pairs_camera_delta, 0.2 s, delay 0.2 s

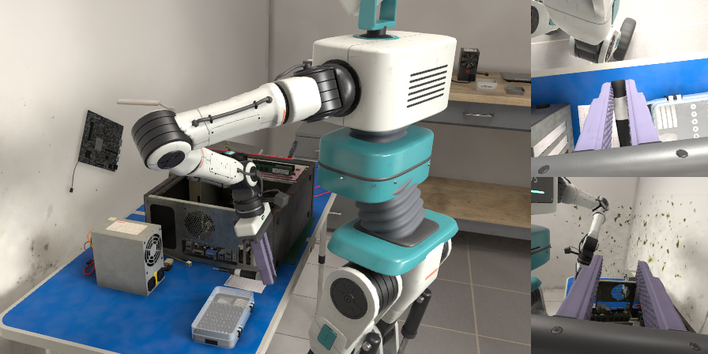R 120 -312 1602, -50 32 -81, -87 -19 46, 42. L 8 236 1230, 24 93 29, -26 35 -90, 16. Base. Camera 739, 1 -93 -38

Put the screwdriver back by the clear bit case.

R: position x=+0 y=+0 z=+0 | L: position x=+8 y=+38 z=+6 rotation rx=+0.1 ry=-0.1 rz=+0.1 grip=-16 | base forward=+0 left=+0 turn_left=+0.0
